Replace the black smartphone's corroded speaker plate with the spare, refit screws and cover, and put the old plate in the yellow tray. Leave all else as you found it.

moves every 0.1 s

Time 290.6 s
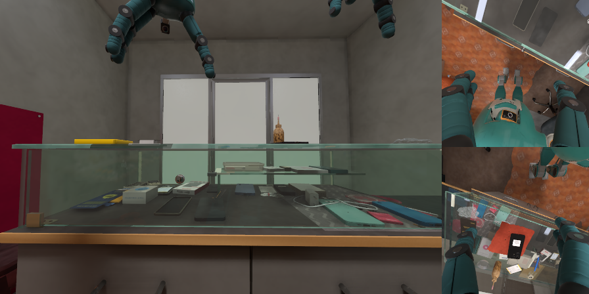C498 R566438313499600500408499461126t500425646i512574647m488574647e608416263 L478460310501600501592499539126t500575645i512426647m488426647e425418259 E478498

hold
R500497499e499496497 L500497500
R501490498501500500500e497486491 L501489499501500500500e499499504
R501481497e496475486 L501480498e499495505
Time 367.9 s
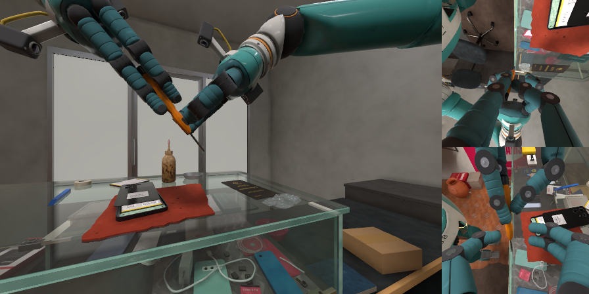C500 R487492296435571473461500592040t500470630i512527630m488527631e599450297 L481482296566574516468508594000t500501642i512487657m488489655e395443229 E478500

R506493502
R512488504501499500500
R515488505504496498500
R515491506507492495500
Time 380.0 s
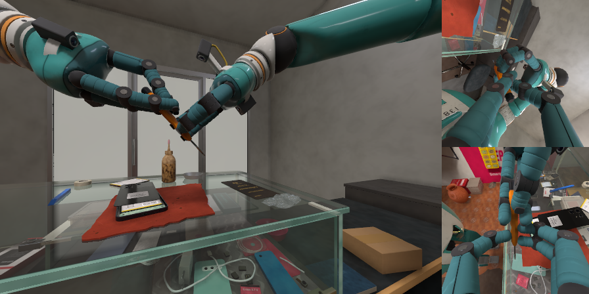C500 R484494300432567472463502593008t500485630i512511631m488510631e597444296 L480480303592532521520413545000t500499640i512495655m488485656e386478229 E478500

Rt500508494i500492495m500493495
Rt500511493i500490494m500491494
Ri500491495m500492495
Ri500490495m500491495
Rm500491496
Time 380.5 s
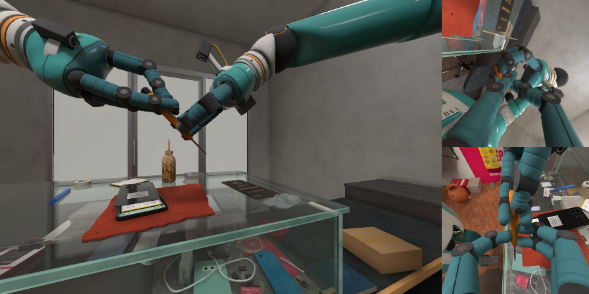C500 R484494300432567472463502593005t500487628i512510630m488509630e597444296 L480480303592532521520413545000t500499640i512495655m488485656e386478229 E478500

hold
hold
hold
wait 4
Lt500521505i500489501m500479501
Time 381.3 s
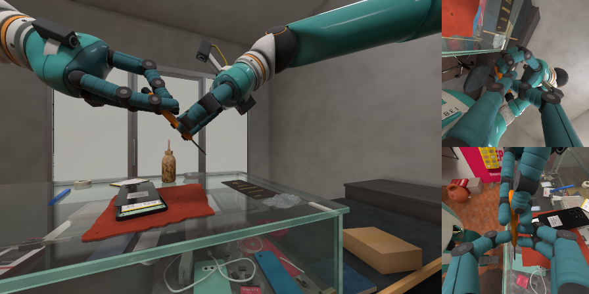C500 R484494300432567472463502593005t500487629i512510630m488509630e597444296 L480480303592532521520413545000t500499640i512495655m488485656e386478229 E478500

Lt500524506m500472501
Lt500525505m500483500
Lt500525501i500493501m500489498
Lt500521500i500494500m500489497
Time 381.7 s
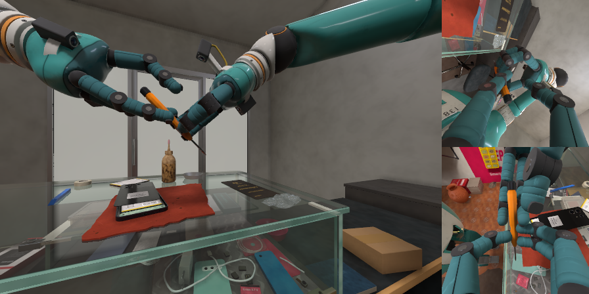C500 R484494300432567472463502593005t500487629i512509630m488509630e597444296 L480480303592532522520413545036t500528646i512486655m488463656e386478229 E478500

Li500494500m500489497
Li500493500m500487497
Li500492500m500488497
Li500492500
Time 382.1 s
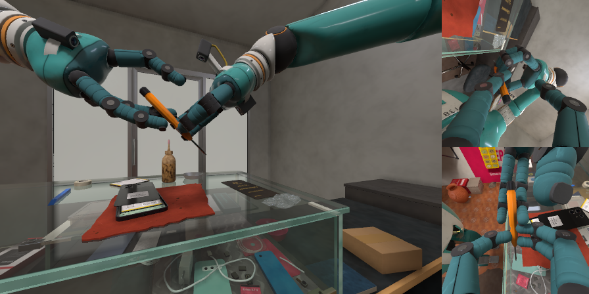C500 R484494300432567472463502593005t500487629i512509631m488509630e597444296 L480480303592532522520413545059t500542646i512484654m488449653e386478229 E478500

Li500492500
Li500491500
hold
L499501500i500491500
L495500500i500491500
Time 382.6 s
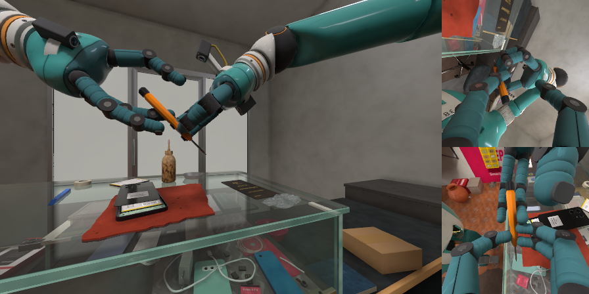C500 R484494300432567472463501593005t500487629i512509631m488509630e597444296 L480480303592532522520413545063t500542646i512482653m488444652e386478229 E478500

L490499501i500491499
L483496500i500492499m500500499
L478492497m500500498
L475491495m500498497
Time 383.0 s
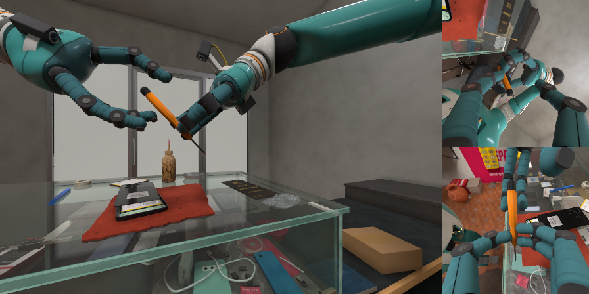C500 R484494300432567472463501593005t500487629i512509631m488509630e597444296 L473479302592532522520413545067t500542646i512473652m488444651e384478226 E478500

L477491495499500500500m500498497
L484492495492496501500m500498497
L491492494483491502500m500499498
L496492493477488504500
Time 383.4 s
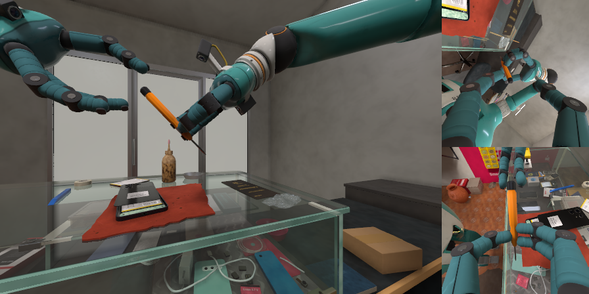C500 R484494300432567472463502593005t500487629i512509631m488509630e597444296 L466475300590536523518420557068t500542646i512472652m488443647e382473221 E478500

L499493494474486505500
L500493494473485505500
L500493494472485504500
L500493494472485504500
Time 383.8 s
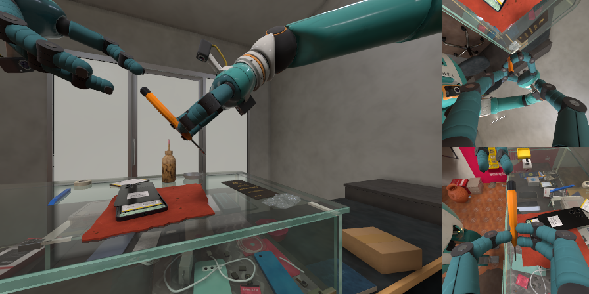C500 R484494300432567472463502593005t500487629i512509631m488509630e597444296 L465472297582551524506450587068t500542646i512472652m488442647e383460219 E478500

L501494495472485505500
L502496497473485505500
L503499499473486504500
L504502501473486504500e515479512
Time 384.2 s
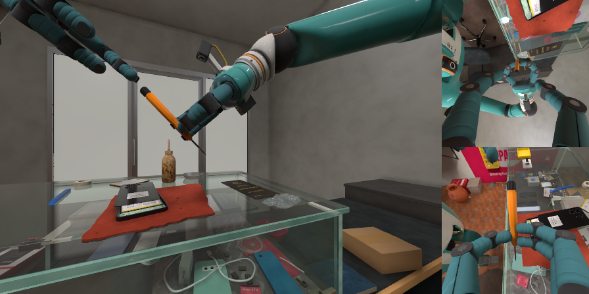C500 R484494300432567472463502593005t500487629i512509631m488509630e597444297 L466471296574565517487490599068t500542646i512472652m488442647e387450222 E478500

L505503502474486505500
L504502501484491503500
L502501500495497501500
hold
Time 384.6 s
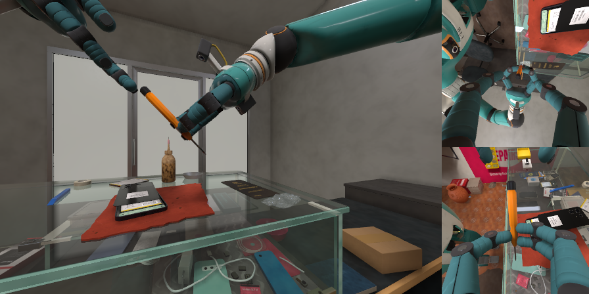C500 R484494300432567472463502593005t500487629i512509631m488509630e597444296 L467472296570571510474513596068t500542646i512472652m488442647e392444225 E478500

hold
Li500499500
R500500500 Lt500505501i500493501m500498500
Rt500510495i500491494m500491494 Lt500515503i500478501m500492501
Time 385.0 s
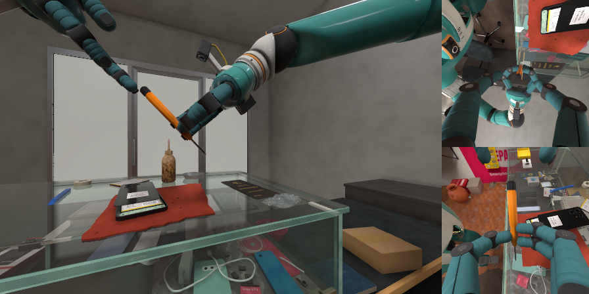C500 R484494300432567472463502593005t500487629i512509631m488509630e597444296 L467472296570571510474513596074t500545647i512468652m488441647e392444225 E478500

Lt500523501i500464497m500487500
Lt500526499i500472497m500492501
Lt500516498i500475494m500493499
Lt500508498m500495499
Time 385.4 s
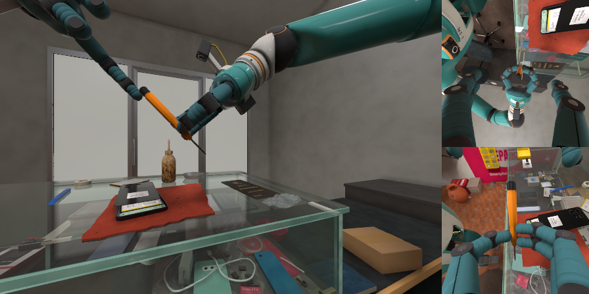C500 R484494300432567472463502593005t500486630i512508630m488508630e597444296 L467472296570571510474513596125t500572647i512432649m488429647e392444225 E478500

Lt500505498i500491497
hold
Lt500501500
Lt500483507i500508504m500508504
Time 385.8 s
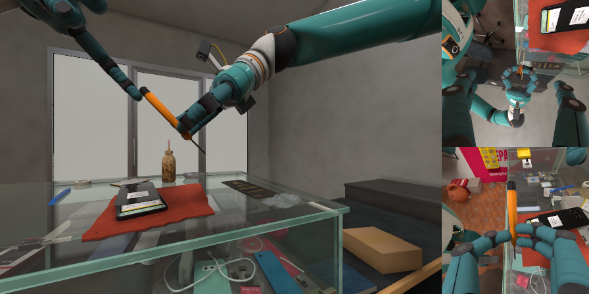C500 R484494300432567472463502593005t500486630i512508630m488508629e597444297 L467472296570571510474513596126t500575646i512427647m488426647e392444225 E478500

Lt500449511i500526509m500530510
Lt500420502i500549509m500552509
Lt500405478i500548506m500550506
Lt500433475i500541500
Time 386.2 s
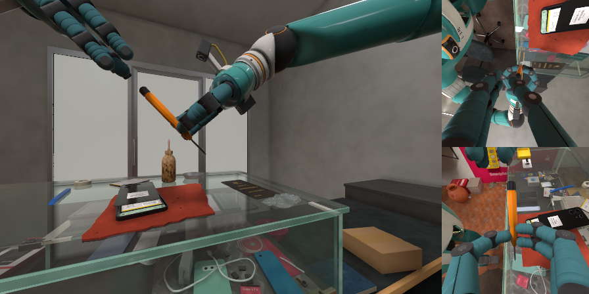C500 R484494300432567472463502593005t500486630i512508630m488508629e597444296 L467472296570571510474513596000t500483645i512473657m488474658e392444225 E478500

hold
Rt500511493i500492496m500492496
Lt500484489i500514498m500513498
Lt500495497i500510499m500510499
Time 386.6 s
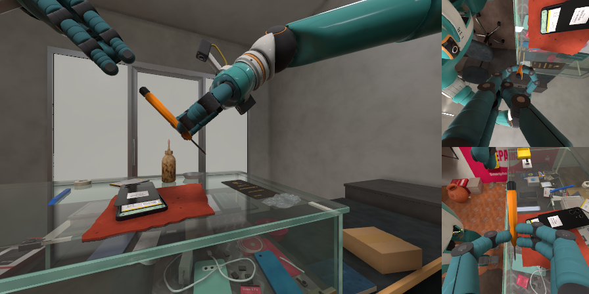C500 R484494300432567472463502593005t500486630i512508630m488508630e597444296 L467472296570571510474513596000t500478643i512476657m488475658e392444225 E478500

Lt500508502i500510499m500510499
Lt500513505
Lt500515506
Lt500516505
